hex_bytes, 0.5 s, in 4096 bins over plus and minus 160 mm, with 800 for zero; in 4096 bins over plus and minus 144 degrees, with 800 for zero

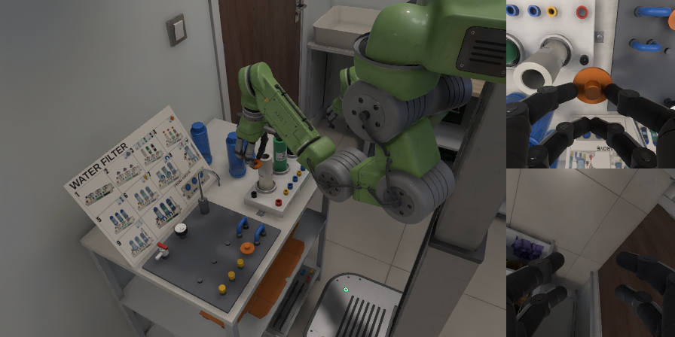R 300 886 1266, 0 94 35, -100 0 -2, 47, tips 19 -32 147, 18 32 146, -18 32 147, -18 -32 147. L -47 703 850, -12 99 6, -50 -1 -87, 23, tips 19 19 147, 18 -19 147, -18 -5 145, -18 5 145. Base. Camera 912, -4 66 75, 100 5 0

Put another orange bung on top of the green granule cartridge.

7FD7FE803800800800A078008008008008008008008008008008008007B2253784800800800EFE800800800800800800800800800800800800800800800
